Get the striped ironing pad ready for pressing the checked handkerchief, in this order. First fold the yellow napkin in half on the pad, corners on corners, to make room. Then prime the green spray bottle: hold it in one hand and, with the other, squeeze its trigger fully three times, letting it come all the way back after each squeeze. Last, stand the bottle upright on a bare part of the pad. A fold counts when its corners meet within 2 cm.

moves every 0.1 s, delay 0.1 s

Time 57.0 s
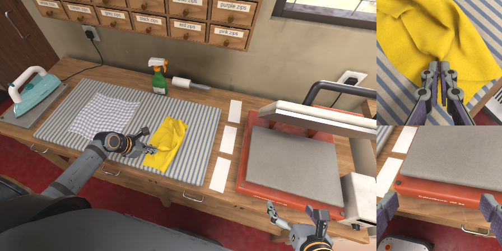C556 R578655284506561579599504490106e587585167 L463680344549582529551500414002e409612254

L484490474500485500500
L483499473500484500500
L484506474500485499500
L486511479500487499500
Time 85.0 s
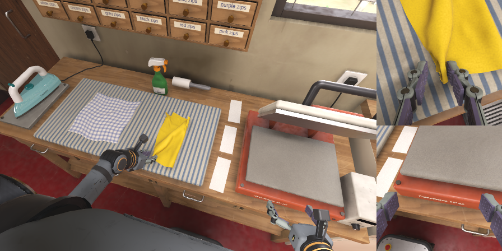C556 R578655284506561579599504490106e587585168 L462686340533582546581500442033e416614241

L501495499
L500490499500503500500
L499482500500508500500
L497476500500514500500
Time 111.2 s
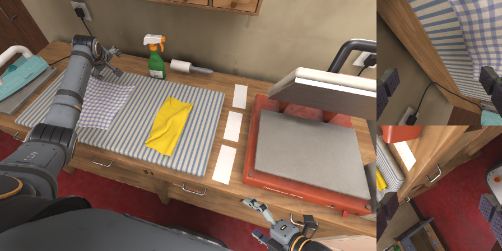C556 R548657277454569556529572437106e582592169 L418633420491580559439543433106e422599306

R500514499e511516501 L501513498e500520501
R500507499
L500501499
hold
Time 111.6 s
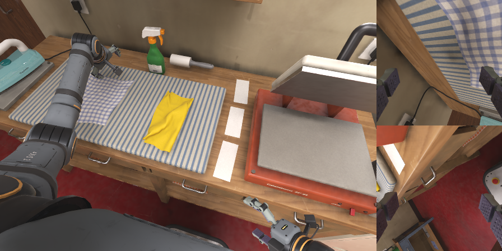C556 R548656277454569556529572437106e585590169 L418631420491580559439543433106e422598306

hold
hold
hold
L504499500500503501500
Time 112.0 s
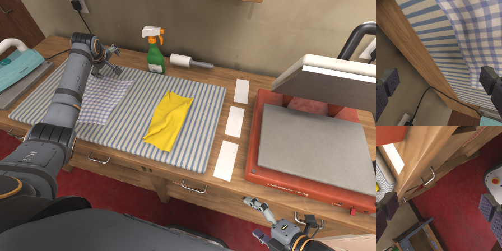C556 R548656277454569556529572437106e585590169 L418632420491580559439543433106e422597306

L508498501499508503500
L515496503498515505500
L521495505497523507500
L529493508497531510500
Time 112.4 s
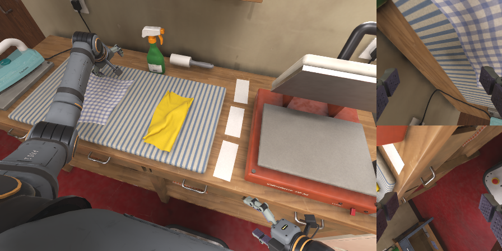C556 R548656277454569556529572437106e585590169 L422631422496581559428538442106e424597308

L534492509498537512500
L538491509499540513500
L539490508500542513500
L540489507501543513500
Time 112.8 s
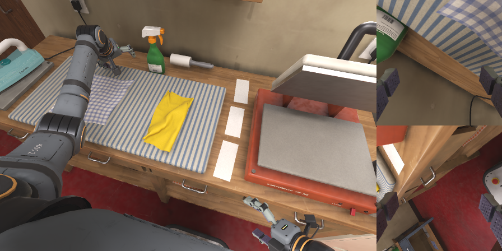C556 R548656277454569556529572437106e585590169 L434629425509582556406525478106e429594312

L539488506503543512500
L539488505505543512500
L538488504506542511500
L535489503506538510500
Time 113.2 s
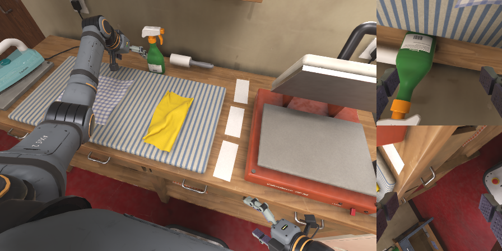C556 R548656277454569556529572437106e585590169 L446625427524583551404511527106e434589317

L530490502506533509500
L522492501506525507500
L515494500504517504500
L508496499502509502500
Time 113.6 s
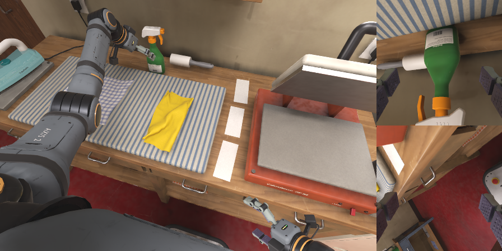C556 R548656277454569556529572437106e585590169 L455623428533582547418501557106e438585320

L503498499501504501500
L501499499
hold
hold
hold
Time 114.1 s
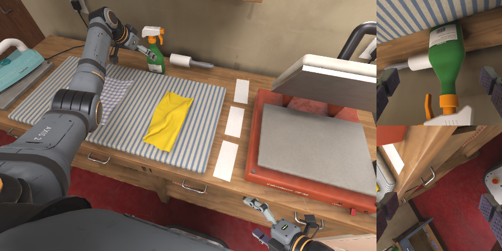C556 R548656277454569556529572437106e585590169 L456623428534582546420499560106e439585321

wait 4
L500502501501499499500
L501505504502497499500
L503512509504493498500
L505517515506489497500
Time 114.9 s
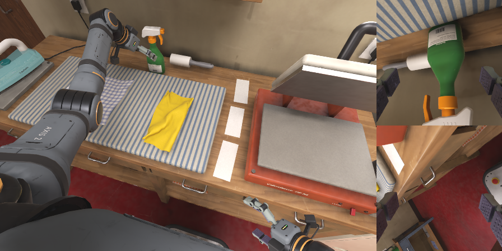C556 R548656277454569556529572437106e585590169 L456625430533581549418499557106e439585321

L508524519508486496500
L509528523511483495500
L510531523513481494500
L511531522514481494500
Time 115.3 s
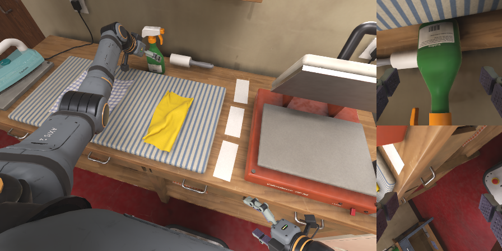C556 R548656277454569556529572437106e585590169 L459634437528574562409499542106e443587320

L510527518514483494500
L508521514514485495500
L506515509511489496500
L504510505508492497500
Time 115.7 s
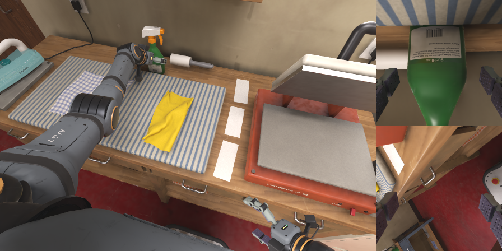C556 R548656277454569556529572437106e585590169 L462642442520562576403500525106e448588320

L503504502505496499500
hold
hold
hold
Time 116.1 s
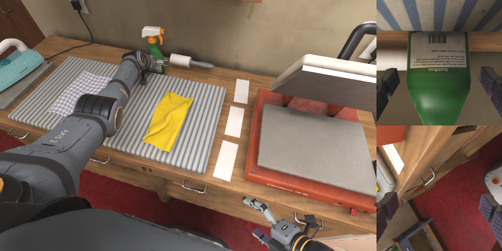C556 R548656277454569556529572437106e585590169 L462644443518559579402500522106e450588320

hold
L500499498500500500460
L500499498500500500460
L500499498500500500460
hold
L499498498500500500460
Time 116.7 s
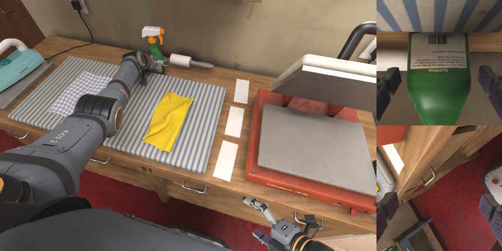C556 R548656277454569556529572437106e585590169 L462644443518559579402500522092e450588320

L499498499500500500467
hold
hold
L499496499
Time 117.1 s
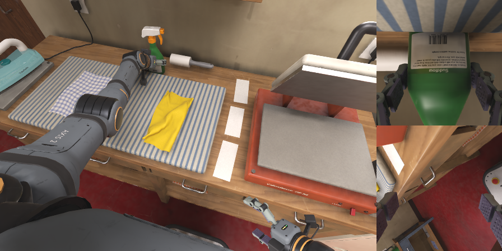C556 R548656277454569556529572437106e585590169 L462644443518559579402500522080e450588320

L500492499
L500484498
L500475498
L500471498
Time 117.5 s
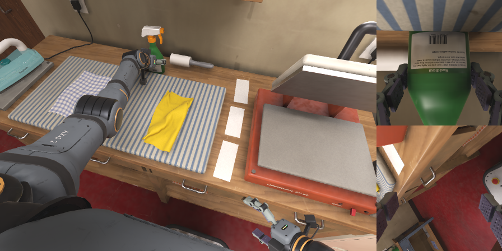C556 R548656277454569556529572437106e585590168 L462642443518559579402500522080e449590318

L500473497
L500480498
hold
hold
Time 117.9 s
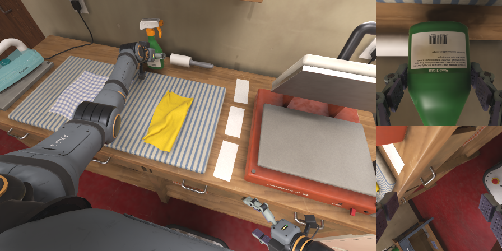C556 R548656277454569556529572437106e585590169 L462635443517559579402500522080e448592317

hold
hold
hold
hold
hold
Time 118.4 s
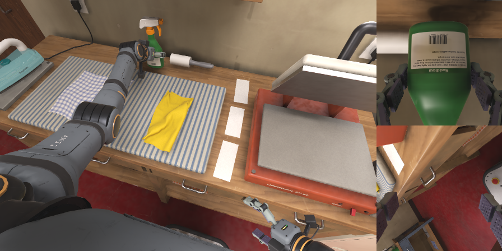C556 R548656277454569556529572437106e585590169 L462634443518559579402500522080e448592317

R496494500500500503500 L506494495501502499500
R491487502498499507495 L514491491501505499500
R482474506496497513500 L526486484501511499500
R476462510494495519491 L538482476500517500500
R471447515492494525500 L549478467500523500500
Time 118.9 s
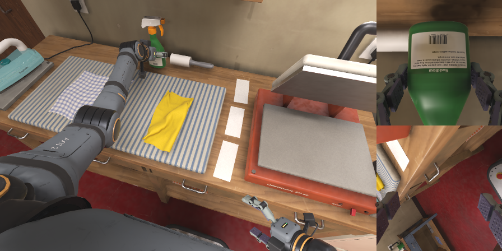C556 R544651278447566554524572435099e588591171 L467632440524559578404501529080e447596314

R471437520489494529495 L557476457500527500500
R478431527485496531500 L560478448500530499500
R487429534482498531496 L559481442501531499500
R500432541478502531500 L556486436500531499500
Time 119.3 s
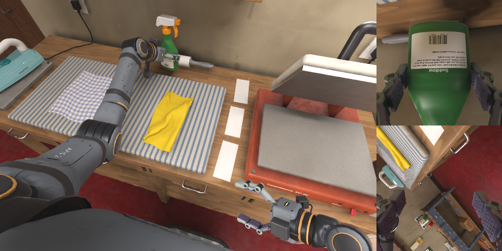C556 R536631286426552543504567426090e594599184 L485625427544559567417500555080e447604307

R510435547475504530500 L553490433500531500500
R519440551471507530500 L549493429500531500500
R524444553470507529500 L546495426500531500500
R525450549471507527500 L542497423499530499500
